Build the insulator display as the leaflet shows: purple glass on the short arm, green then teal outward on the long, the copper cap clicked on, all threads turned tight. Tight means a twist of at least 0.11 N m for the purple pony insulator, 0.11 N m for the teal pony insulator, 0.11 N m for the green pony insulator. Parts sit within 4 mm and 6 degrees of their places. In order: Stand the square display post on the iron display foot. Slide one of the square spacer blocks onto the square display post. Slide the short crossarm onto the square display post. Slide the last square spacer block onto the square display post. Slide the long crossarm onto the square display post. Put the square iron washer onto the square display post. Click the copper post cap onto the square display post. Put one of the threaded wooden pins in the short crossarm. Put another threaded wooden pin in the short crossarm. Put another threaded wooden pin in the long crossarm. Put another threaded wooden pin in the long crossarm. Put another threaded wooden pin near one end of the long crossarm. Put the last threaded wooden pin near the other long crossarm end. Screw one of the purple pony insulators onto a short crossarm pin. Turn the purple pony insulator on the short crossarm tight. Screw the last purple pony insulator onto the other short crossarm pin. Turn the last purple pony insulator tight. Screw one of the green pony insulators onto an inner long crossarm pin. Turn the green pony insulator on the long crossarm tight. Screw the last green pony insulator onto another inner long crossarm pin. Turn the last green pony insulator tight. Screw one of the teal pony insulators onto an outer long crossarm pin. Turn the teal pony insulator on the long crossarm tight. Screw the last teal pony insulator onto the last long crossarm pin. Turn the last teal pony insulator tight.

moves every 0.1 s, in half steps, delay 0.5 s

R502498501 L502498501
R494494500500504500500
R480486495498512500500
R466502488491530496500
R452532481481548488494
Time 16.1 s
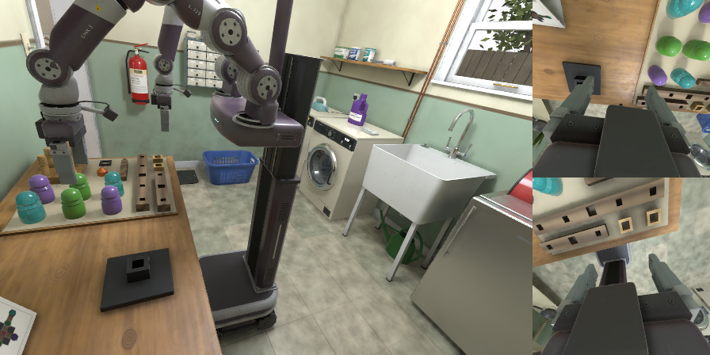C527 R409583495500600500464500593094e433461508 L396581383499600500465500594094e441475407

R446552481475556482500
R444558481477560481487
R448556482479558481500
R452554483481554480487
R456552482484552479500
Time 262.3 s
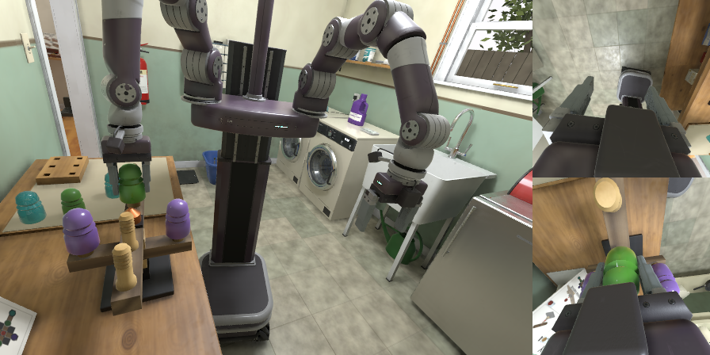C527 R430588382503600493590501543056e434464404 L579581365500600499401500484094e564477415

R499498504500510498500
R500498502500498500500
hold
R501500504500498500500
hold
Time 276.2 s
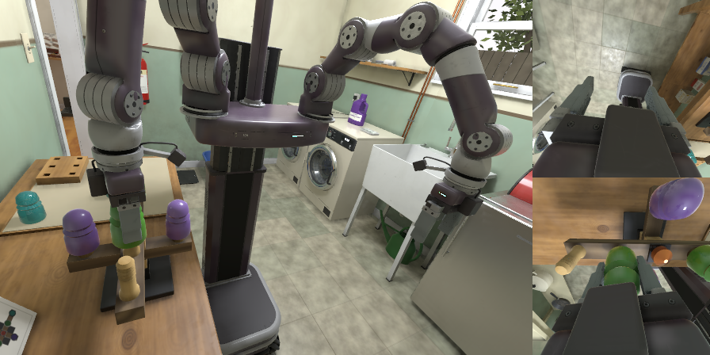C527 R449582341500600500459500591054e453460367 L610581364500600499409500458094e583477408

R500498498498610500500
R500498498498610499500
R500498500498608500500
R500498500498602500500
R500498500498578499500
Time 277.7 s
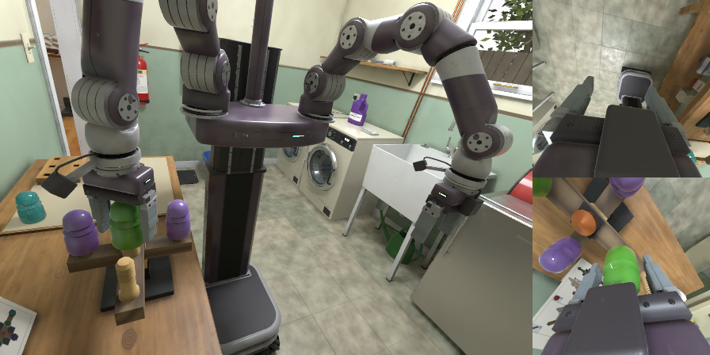C527 R449584340502600499599498486075e453461366 L610581364500600499409500458094e583477408

R500500506499410502500
R499498504498394500500
R500496506500388500500
R500498506500388500500
R499498504498386500500
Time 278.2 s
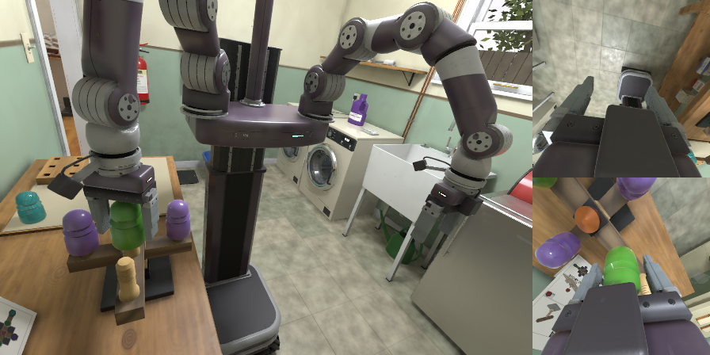C527 R449584341501600500599499511075e453461366 L610581364500600499409500458094e583477408

R499498502498386500500
R500498502498386500500
R500498502500386500500
R500498502500388500500
R500498502500390500500
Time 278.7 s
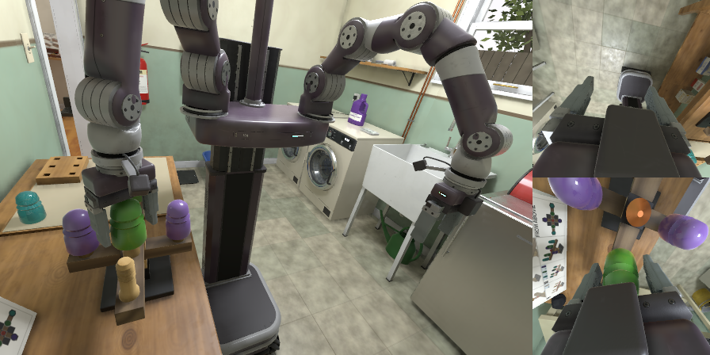C527 R448584342501600500539500592075e453461367 L610581364500600499409500458094e583477409

R499498502498388500500
R499498502498388500500
R500500502500386500500
R500500502500386500490
R500498502500388500500
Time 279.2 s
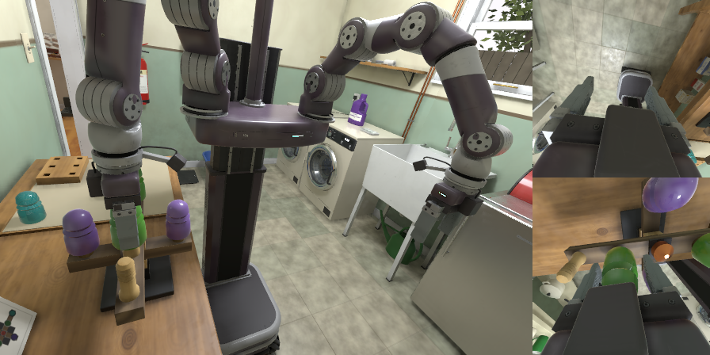C527 R448584342500600500435500576075e453461367 L610581364500600499409500458094e583477408

R500496502498388500500
R500498502498386500500
R499498502500392500500
R499498502500418500500
R501498504498446500460
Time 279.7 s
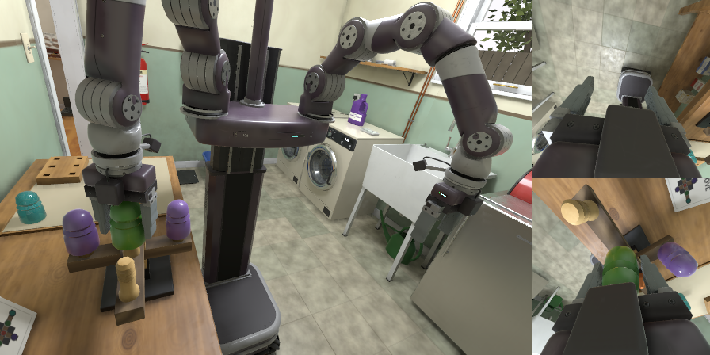C527 R448584342501600500403501477065e453461367 L610581364500600499409500458094e583477408

R501498504498472500460
R499500504500494500460
R499500504500500500490
R499500504500506500490
R499500502502532501490
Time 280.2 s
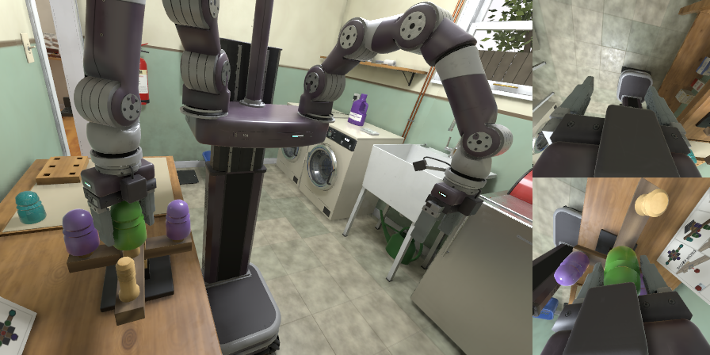C527 R448583341501600499457500410056e453461368 L610581364500600499409500458094e583477408

R500500502502560501500
R500500502500584500500
R500500502500602500500
R500500502500608500500
R500500502500608500500
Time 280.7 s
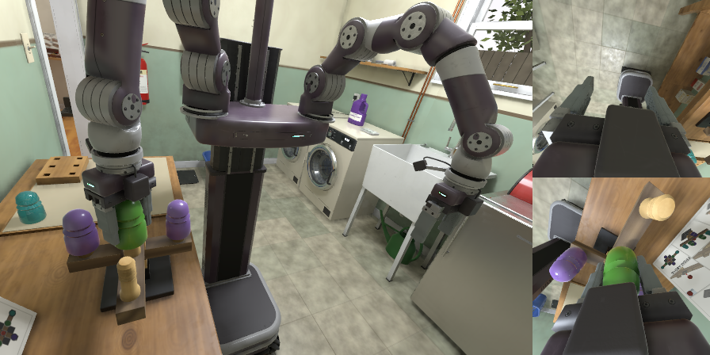C527 R448584341500600500443500418056e453461368 L610581364500600499409500458094e583477409

R499500502500610500500
R499500502502610500500
R500500502502608500500
R500500502500608500500
R499500502500610500500
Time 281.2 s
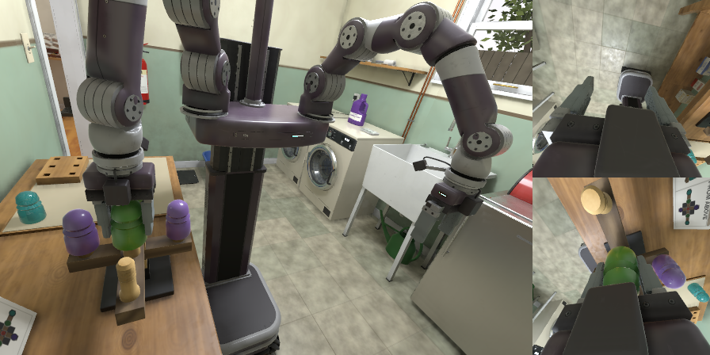C527 R449584341500600500400500502056e453462368 L610581364500600499409500458094e583477409

R499500502500610500500
R500500502500608500500
R500500502502608500500
R499500502501608498500
R500500502500610500500
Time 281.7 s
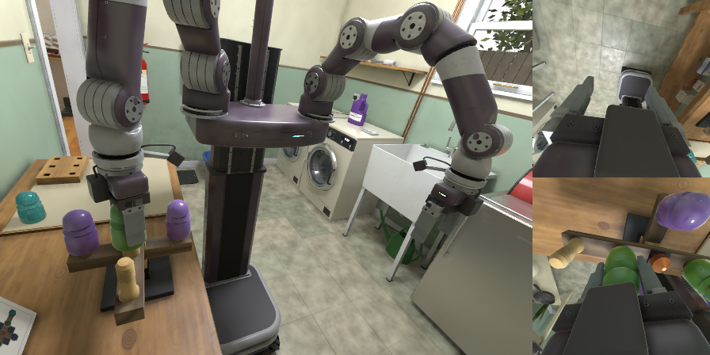C527 R449584341500600500444500583056e453462367 L610581364500600499409500458094e583477409

R500500502502608500500
R500500502502608500500
R501500504500610500500
R501500504500606500500
R501500504501580498500
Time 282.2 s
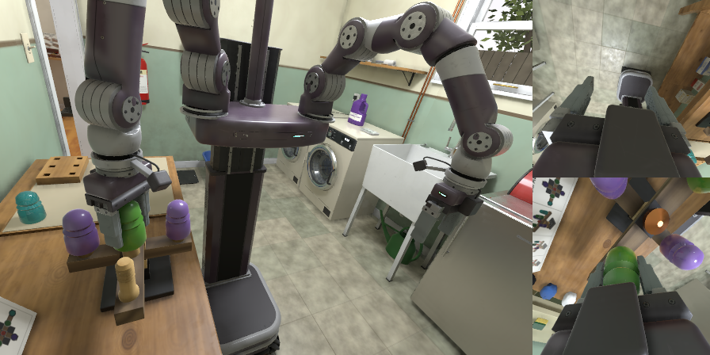C527 R449584341500600500554500584056e453462367 L610581364500600499409500458094e583477409

R501500504501552498513
R501500504500528500500
hold
hold
R500498502
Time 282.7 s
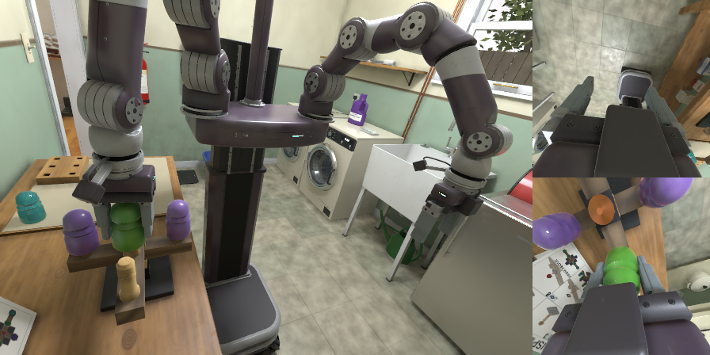C527 R449585341500600500599500514056e453462367 L610581364500600499409500458094e583477409

hold
hold
hold
R500498502500468500500
R499498504500434500500
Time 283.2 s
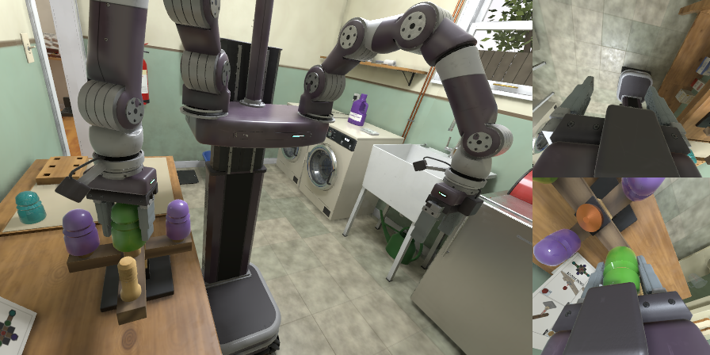C527 R449585341500600500600500502069e454462367 L610581364500600499409500458094e583477409

R499498504500410500500
R499500504500394500500
R499500504500388500500
R499498504500386498500
R499496502500386498500
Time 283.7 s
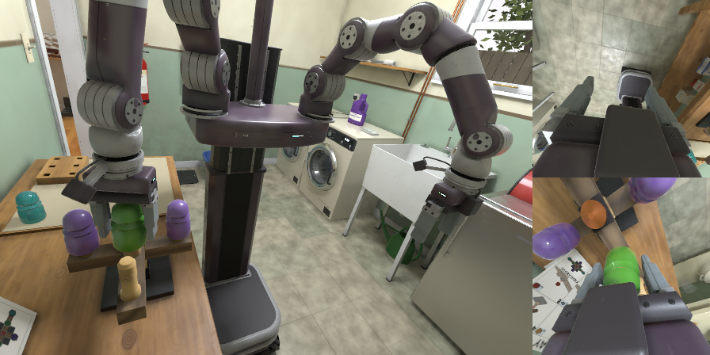C527 R449585341500600500594500535069e453462367 L610581364500600499409500458094e583477409

R499498502498386500500
R500498502498388500500
R500498502500388500500
R500498502500386500500
R500500502500388500500
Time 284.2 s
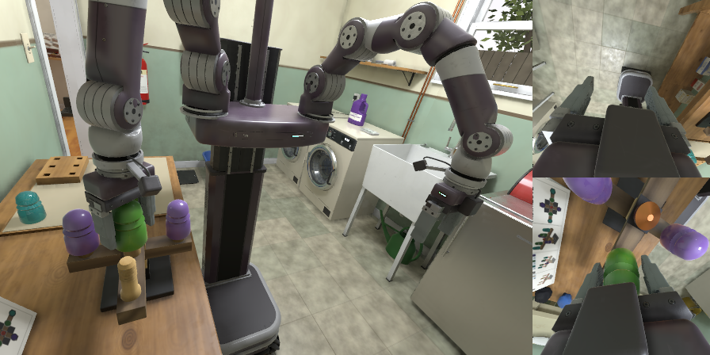C527 R448585342500600500523500597069e453462368 L610581364500600499409500458094e583477408

R499500504500388500500
R499498504500388500500
R500498502500388500500
R500498502498386500497
R500498502498386500500
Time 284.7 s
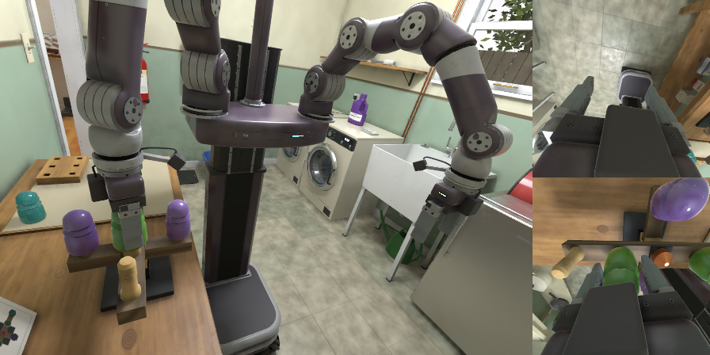C527 R449585341500600500417500556069e453463368 L610581364500600499409500458094e583477408

R499498502500388500500
R499498502500388500500
R500498502500390500500
R500498502498416500500
R500498502498446500460
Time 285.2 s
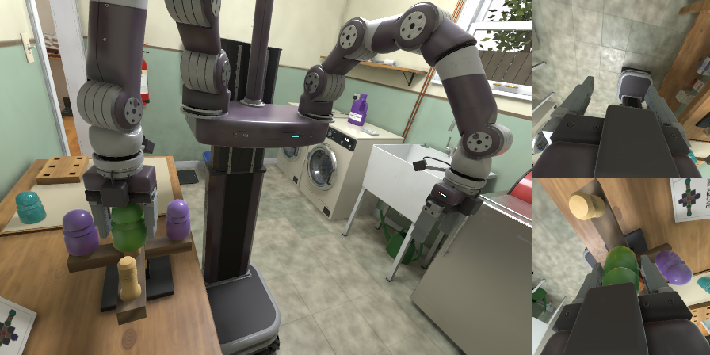C527 R449585342500600500408500462066e453463368 L610581364500600499409500458094e583477408

R500498502500472500460
R499498502500492500460
R499498502500500500490
R501498504500506500490
R500498502500532500490
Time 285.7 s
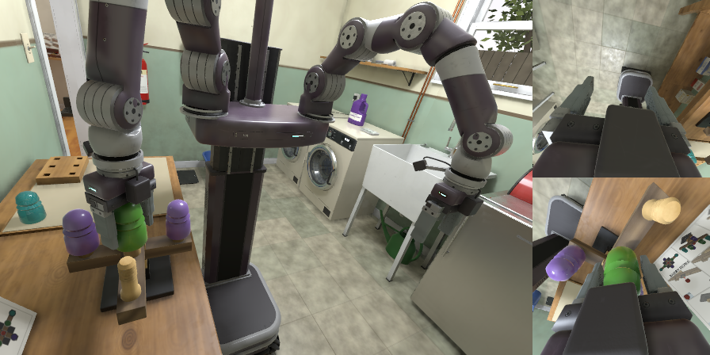C527 R449585341500600500472500404056e453463368 L610581364500600499409500458094e583477408

R500500502500562500500
R500500502500588500500
R500498502500604500500
R500500502500610500500
R500500500502610500500
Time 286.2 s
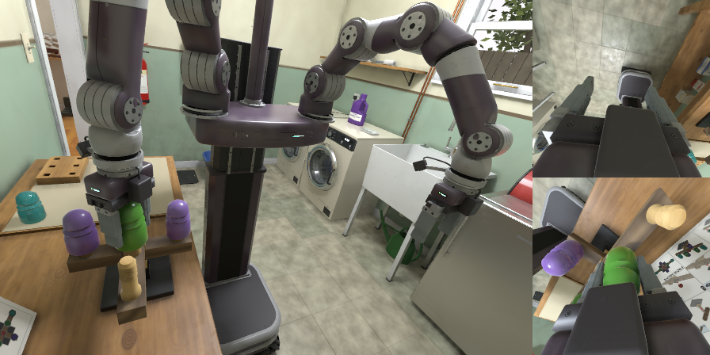C527 R449585342500600500463500407056e453463368 L610581364500600499409500458094e583477409

R500498500502612500500
R500498502500614500500
R500498502498612500500
R500500500500612500500
R500500500500612500500
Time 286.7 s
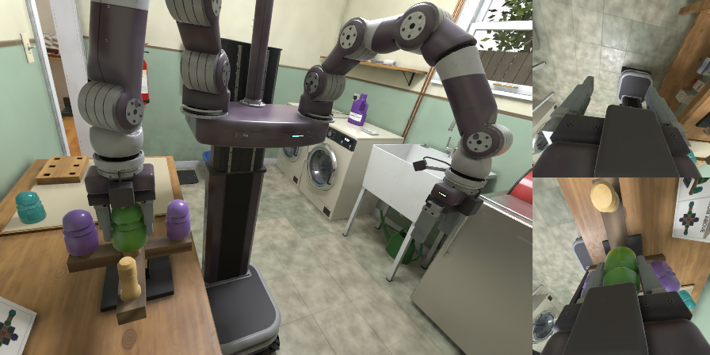C527 R449585341500600501401500489056e454463368 L610581364500600499409500458094e583477408

R500498502500612500500
R500498502500612500500
R500500502500612500500
R500500502500612500500
R500498502500612500500
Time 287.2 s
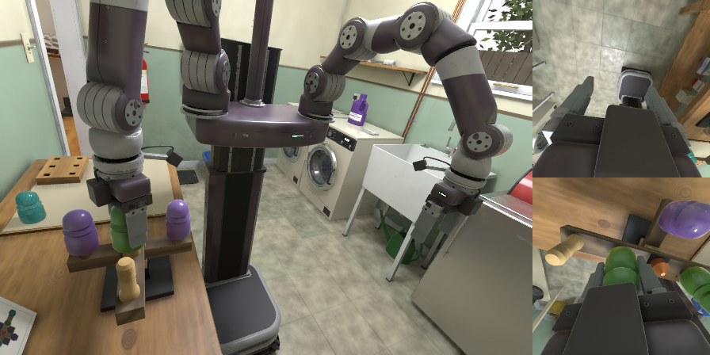C527 R449585341500600500445500584056e454463368 L610581364500600499409500458094e583477408

R500498502500612500500
R500500502500612500500
R500500502500612498500
R500498502500606498500
R500498502500582500500
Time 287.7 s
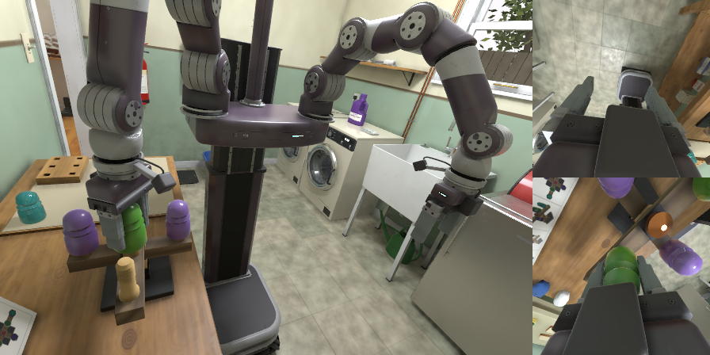C527 R449586341500600500538500592056e454464368 L610581364500600499409500458094e583477408

R500500502500556500513
R500498502500528500500
hold
R500498502
hold
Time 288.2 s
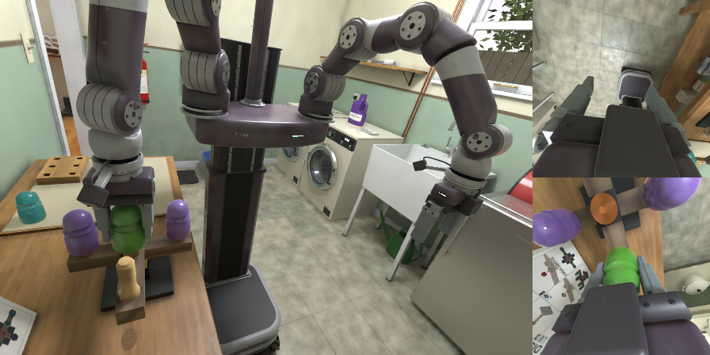C527 R449586341500600500599500514056e454464368 L610581364500600499409500458094e583477408

hold
R501498504500470500500
R499498504500436500500
R499498504500412500500
R499498504500400498500
R499498504500394498500
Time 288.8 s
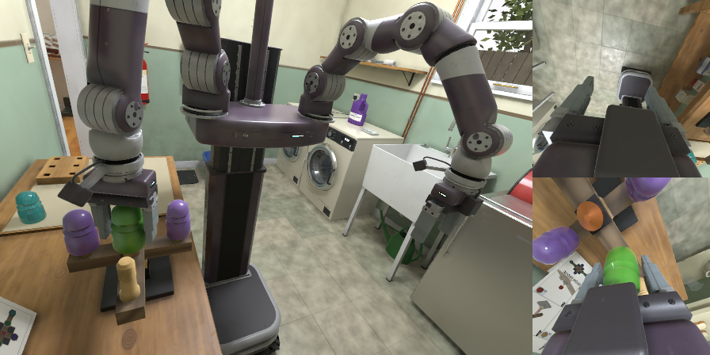C527 R449586341500600500600500509069e454464368 L610581364500600499409500458094e583477409

R499498502500390500500
R499498502498392500500
R499498502498392500500
R501500504500394500500
R500500502500392500500
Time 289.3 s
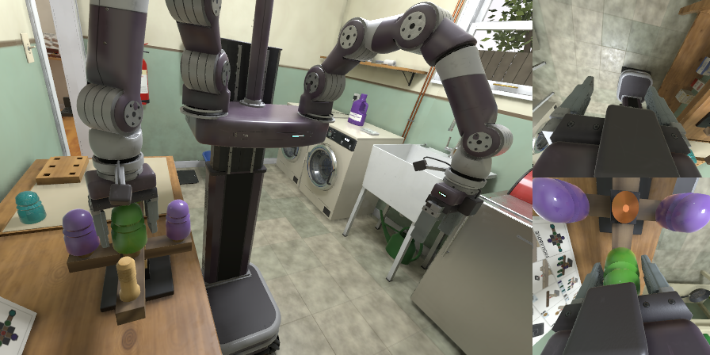C527 R449586341501600500562500578069e453464368 L610581364500600499409500458094e583477408

R500498502500390500500
R499498502500392500500
R499498502500392500500
R500498502500392500500
R500498502500392500500
